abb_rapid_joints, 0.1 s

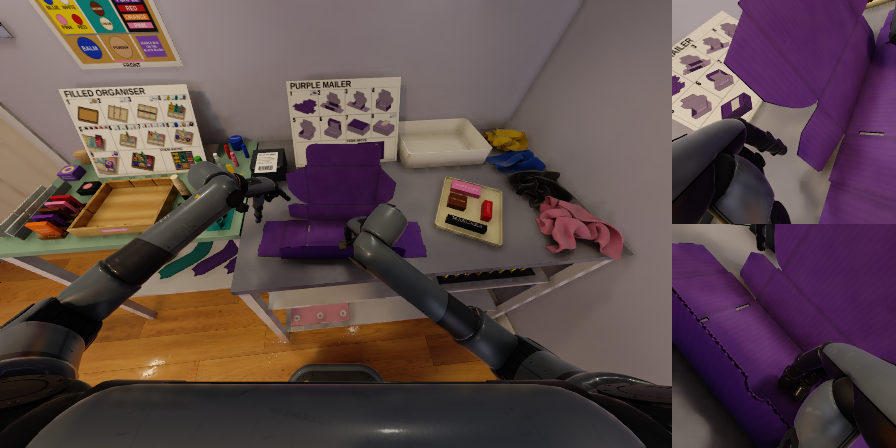R joints 12 27 -43 120 10 -83 40, 473 -57 23, -11 0 -99, 96 26 -11, 65, tips 17 6 123, 27 89 125, 6 85 124, -16 87 121. L joints 22 51 -30 107 56 -55 -1, 597 202 59, 6 -5 -100, -78 62 -8, 70, tips 17 13 122, 29 -103 124, 6 -44 75, -13 -41 66. Torso joints 603. Base. Head 0 53. Camera 122 0 591, 61 0 -79, 0 -100 0
T_ROB_R: MoveAbsJ [12.4,26.8,-43.4,119.9,10.3,-82.6,40.2], vmax, fine, tool0;
T_ROB_R: g_MoveTo 65.0;
T_ROB_R: Set_thumb [17.2,5.7,123.5];
T_ROB_R: Set_index [27.4,89.3,124.9];
T_ROB_R: Set_middle [5.6,85.1,124.3];
T_ROB_R: Set_ring [-16.2,87.2,121.1];
T_ROB_L: MoveAbsJ [22.1,51.4,-29.6,106.6,56.4,-54.8,-0.6], vmax, fine, tool0;
T_ROB_L: g_MoveTo 70.2;
T_ROB_L: Set_thumb [16.7,13.1,121.8];
T_ROB_L: Set_index [28.8,-103.5,124.4];
T_ROB_L: Set_middle [5.6,-43.8,74.6];
T_ROB_L: Set_ring [-13.1,-40.6,66.4];
Set_torso [603.5];
Set_base [0.0,0.0,0.0];
Set_head [0.0,52.7];

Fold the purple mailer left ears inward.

T_ROB_R: MoveAbsJ [12.7,26.5,-43.4,118.1,11.7,-82.7,39.8], vmax, fine, tool0;
T_ROB_R: g_MoveTo 70.7;
T_ROB_R: Set_thumb [16.9,7.1,123.6];
T_ROB_R: Set_index [27.5,89.0,125.1];
T_ROB_R: Set_middle [5.6,99.1,126.0];
T_ROB_R: Set_ring [-16.5,87.0,121.1];
T_ROB_L: MoveAbsJ [23.2,51.1,-31.0,105.4,60.4,-56.1,-4.2], vmax, fine, tool0;
T_ROB_L: Set_thumb [16.7,12.4,122.0];
T_ROB_L: Set_index [28.4,-105.2,124.1];
T_ROB_L: Set_middle [5.6,-43.8,74.7];
T_ROB_L: Set_ring [-13.2,-40.6,65.8];
Set_base [0.1,0.0,0.0];
